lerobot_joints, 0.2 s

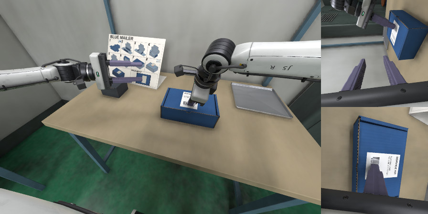R joints 110 16 -106 90 -93 67 -11, 562 -4 94, 42 12 -90, 91 -7 41, 0. L joints 112 73 -123 95 10 42 -6, 558 225 211, 47 -88 -10, -13 5 -99, 50. Torso joints 224. Base. Head 15 42. Camera 150 22 420, 72 20 -67, 27 -96 0
{"right_j1.pos": 110.3, "right_j2.pos": 16.0, "right_j3.pos": -105.6, "right_j4.pos": 90.2, "right_j5.pos": -92.6, "right_j6.pos": 66.6, "right_j7.pos": -11.0, "right_grip.pos": 0, "left_j1.pos": 112.0, "left_j2.pos": 72.7, "left_j3.pos": -122.9, "left_j4.pos": 94.8, "left_j5.pos": 10.3, "left_j6.pos": 42.2, "left_j7.pos": -6.3, "left_grip.pos": 39, "t1.pos": 224.0, "forward.pos": 0.0, "left.pos": 0.0, "turn_left.pos": 0.0, "pan.pos": 15.4, "tilt.pos": 42.1}

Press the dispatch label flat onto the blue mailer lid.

{"right_j1.pos": 110.5, "right_j2.pos": 15.9, "right_j3.pos": -105.2, "right_j4.pos": 89.8, "right_j5.pos": -91.7, "right_j6.pos": 67.2, "right_j7.pos": -11.8, "right_grip.pos": 0, "left_j1.pos": 112.0, "left_j2.pos": 72.7, "left_j3.pos": -122.9, "left_j4.pos": 94.9, "left_j5.pos": 10.3, "left_j6.pos": 42.1, "left_j7.pos": -6.3, "left_grip.pos": 39, "t1.pos": 223.7, "forward.pos": 0.1, "left.pos": 0.0, "turn_left.pos": 0.0, "pan.pos": 15.4, "tilt.pos": 42.1}
